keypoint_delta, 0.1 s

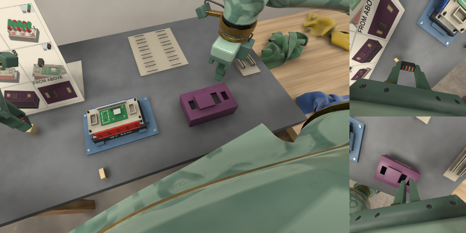R 122 348 315, 0 100 -1, 52 0 86, 9. L -378 371 187, -1 100 0, 62 0 -78, 35. Base. Head -29 62. Camera 472, 0 88 47, 100 0 0

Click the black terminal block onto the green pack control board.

R500500500498500497503501504 L568489511491501504512501497 B500500500
